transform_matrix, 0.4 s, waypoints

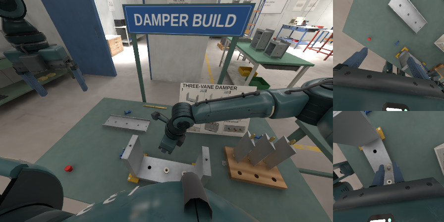R 351 65 153, 5 25 -97, 98 -21 0, 23. L 361 407 383, 0 0 -100, 43 -90 0, 110. Base. Head 11 42. Camera 111 16 575, 73 14 -67, 19 -98 0
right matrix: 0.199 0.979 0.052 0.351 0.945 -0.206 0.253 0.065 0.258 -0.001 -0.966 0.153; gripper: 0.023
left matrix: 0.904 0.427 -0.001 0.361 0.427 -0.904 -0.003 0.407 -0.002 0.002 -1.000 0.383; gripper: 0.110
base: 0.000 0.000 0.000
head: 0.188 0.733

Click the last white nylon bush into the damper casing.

right matrix: 0.028 1.000 0.012 0.309 0.964 -0.030 0.265 0.124 0.265 0.004 -0.964 0.088; gripper: 0.000
left matrix: 0.904 0.427 -0.001 0.361 0.427 -0.904 -0.003 0.407 -0.002 0.003 -1.000 0.383
